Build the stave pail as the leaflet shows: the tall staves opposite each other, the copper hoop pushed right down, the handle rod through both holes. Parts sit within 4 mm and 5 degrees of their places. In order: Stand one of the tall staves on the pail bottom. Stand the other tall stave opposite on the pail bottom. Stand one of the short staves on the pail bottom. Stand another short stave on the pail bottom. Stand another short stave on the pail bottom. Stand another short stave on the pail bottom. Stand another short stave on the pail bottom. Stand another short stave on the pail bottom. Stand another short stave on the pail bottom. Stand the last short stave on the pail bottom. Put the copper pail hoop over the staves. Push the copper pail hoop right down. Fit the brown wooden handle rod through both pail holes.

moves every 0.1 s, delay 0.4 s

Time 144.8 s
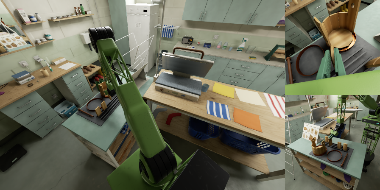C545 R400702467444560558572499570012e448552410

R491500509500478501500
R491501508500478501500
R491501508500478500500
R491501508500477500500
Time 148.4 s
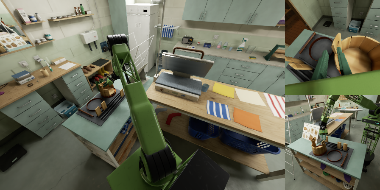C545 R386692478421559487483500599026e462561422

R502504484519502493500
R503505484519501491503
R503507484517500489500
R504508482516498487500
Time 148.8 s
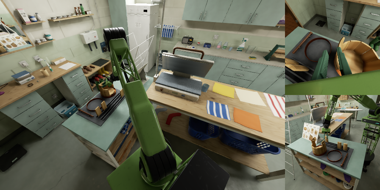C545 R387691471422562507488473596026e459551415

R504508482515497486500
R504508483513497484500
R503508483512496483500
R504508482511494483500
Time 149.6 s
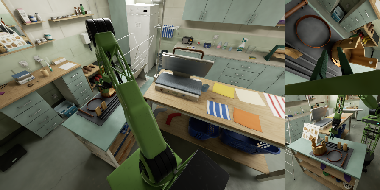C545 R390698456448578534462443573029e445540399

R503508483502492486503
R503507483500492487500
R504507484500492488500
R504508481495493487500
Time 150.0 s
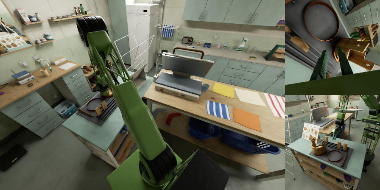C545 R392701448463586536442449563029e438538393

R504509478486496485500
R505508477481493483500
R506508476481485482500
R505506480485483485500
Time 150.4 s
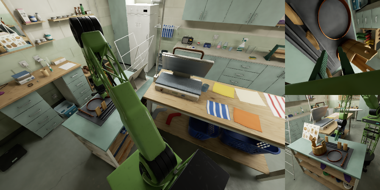C545 R394705440477593530426464556032e433537389

R503502491492490492500
hold
hold
hold
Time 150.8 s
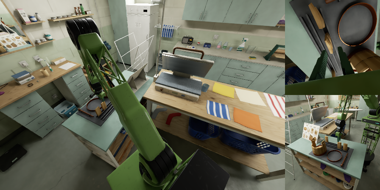C545 R396708430498600502412497547032e429541389

R500510500
R500520500
R499523500
R500519500
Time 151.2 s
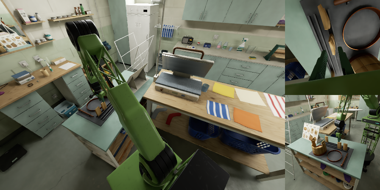C545 R396708430500600500410500544032e429541389

R501512500
R500507500500500500476
hold
R500500500
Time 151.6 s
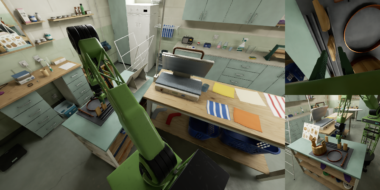C545 R396716430500600500410500544032e426548393

hold
hold
hold
R500497500
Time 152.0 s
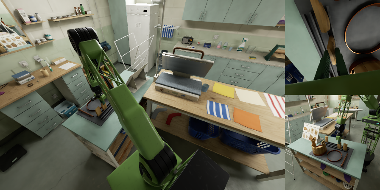C545 R396718429500600500410500544012e425549393

R500484500
R501470502500503500500
R504471513500519500500
R507480526500536500500
R510491537499543500500
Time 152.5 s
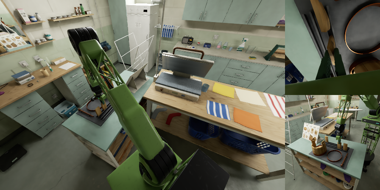C545 R396717429500600500410500544012e427547392

R513495542500544500500
R513499546500544500500
R513500547500544500500
R513500547501544500500
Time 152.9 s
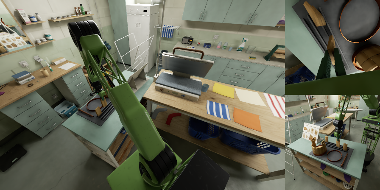C545 R398706437500600500433500574012e433542393

R514500547501544500500
R514501547501544500500
R513501548501544500500
R512501549500544500500
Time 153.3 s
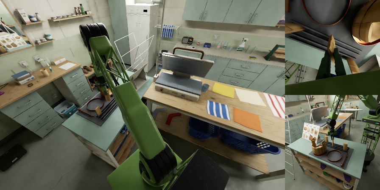C545 R404705458500600499495501600012e441548403

R510501551500542500500
R503502553501533500500
R495502554501521500500
R491503545501511500500
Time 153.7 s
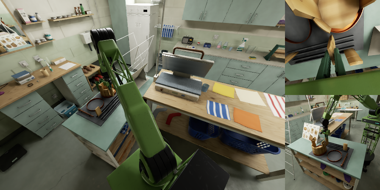C545 R410706479500600500560500580012e447557413

R490503533
R493501517
hold
R500500500
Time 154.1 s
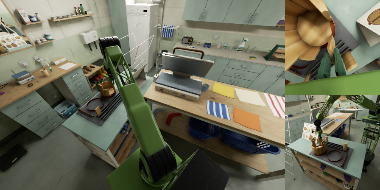C545 R411706502501600499588500547012e449572423

hold
R499501500
R498505502
R497509504500499501500
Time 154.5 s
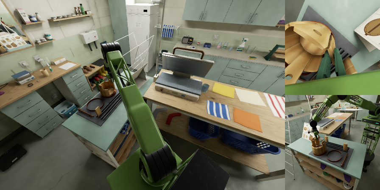C545 R409707509500600500589500546012e449576424

R497514503
R499516501
R500517500
R500517500
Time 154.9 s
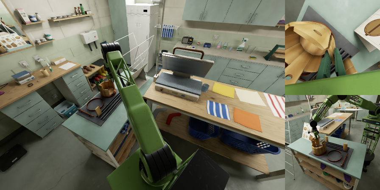C545 R408708510500600500589500547012e448578425

R500511500
hold
hold
R500500500500500500514
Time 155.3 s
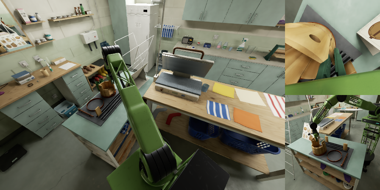C545 R408716510500600500588500547012e448583427

hold
hold
hold
R500491500
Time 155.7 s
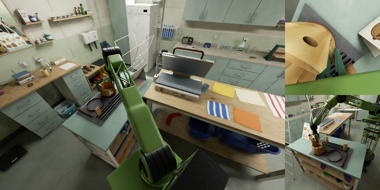C545 R408717510500600500588500547012e448584427

R500476500
R497473487500504500500
R493485463499510500500
R488494447499514500500
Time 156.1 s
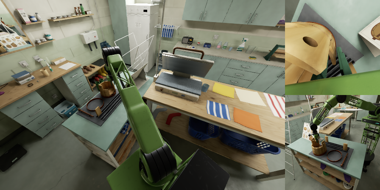C545 R408717510500600500588500547026e448583427

R487496441500516500500
R488496441500516499503
R488497441499516499500
R488498440499516500500
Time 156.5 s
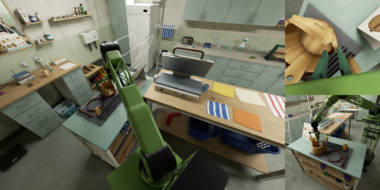C545 R405709499499600500593501538026e445569419

R488499440500516500500
R488500440499516500500
R487500441499516500500
R488501442499516500500
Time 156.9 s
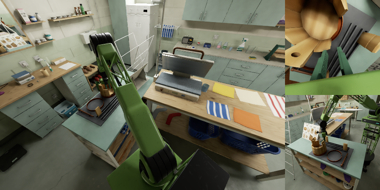C545 R400707473500600500599500514029e439555407

R488501441499516500500
R488502441499516500503
R488501441500516500500
R489501446500514500500
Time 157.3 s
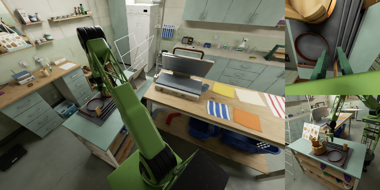C545 R394707446500600501599500489029e431545394

R491501457499512500500
R495500473499508500500
R498500488
hold
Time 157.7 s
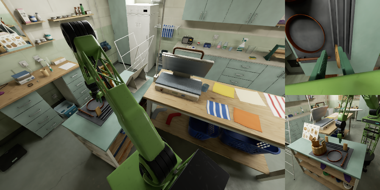C545 R389708420500600501594501465032e422540382

hold
hold
R499510501
R499519502
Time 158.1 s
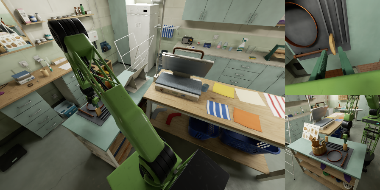C545 R387708410500600500590500456032e419538378

R499522502
R500518500
R501513499
R500507500500500500476
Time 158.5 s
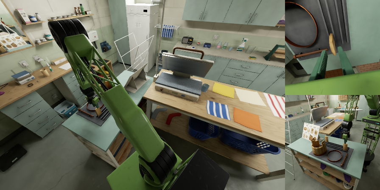C545 R386711411500600500590500456032e418542380

hold
hold
hold
hold
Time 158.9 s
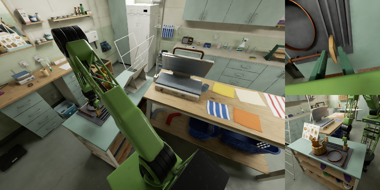C545 R387718411500600500590500456032e416546382

hold
R500498500500500500496
R500484500
R501471502500498500500
